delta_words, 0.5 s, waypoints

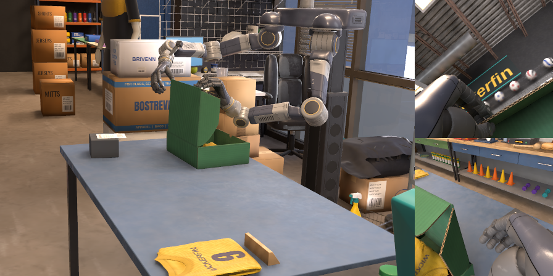R -153 331 2267, 43 79 -44, -69 -3 -73, 50, tips 15 14 125, 21 80 125, 4 79 125, -13 80 122, -28 81 109. L -29 295 2089, -91 -8 -41, -7 100 -3, 0, tips 16 -37 124, 22 -50 125, 4 -50 124, -12 -50 121, -27 -51 109. Base. Camera 1385, 1 23 97, 100 -3 0

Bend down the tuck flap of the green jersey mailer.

R right 0 tipaway 0 open 1t500500500i500500500m500500500r500500500l500500500 L left 1 down 4 near 1 tipaway 0 open 1t505467483i497521490m500508495r501506497l500501499 B500500500
